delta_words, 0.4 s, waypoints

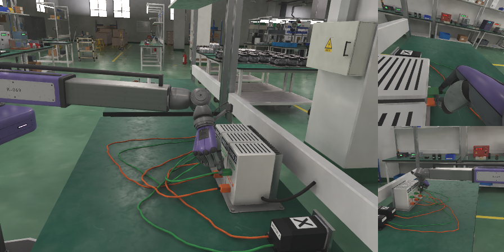R 113 393 761, 43 90 -7, -27 5 -96, 0, tips 16 38 121, 15 65 123, 7 33 70, -8 28 64, -17 31 57. Base. Camera 499, 1 32 95, 100 -4 0

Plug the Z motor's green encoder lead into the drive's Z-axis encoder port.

R left 4 down 2 near 2 tipaway 0t501509497i502486497m500500500r499500499l501500501 B500500500
